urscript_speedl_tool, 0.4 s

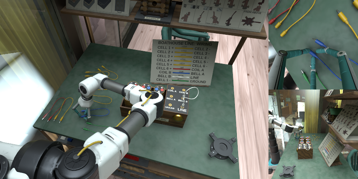R -353 977 572, -33 94 -4, 94 33 10, 21, tips 0 -17 199, 14 8 199, -14 8 199. Base. Camera 992, -3 78 62, 100 3 0

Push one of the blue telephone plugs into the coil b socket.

speedl(in_tool([0.000, 0.003, -0.059, 0.00, 0.00, 0.00]), a=5)
rq_move(220)
set_thumb([0.000, 0.000, 0.000])
set_index([0.003, 0.001, 0.001])
set_middle([0.000, 0.000, 0.000])
set_base([0.000, 0.000, 0.000])
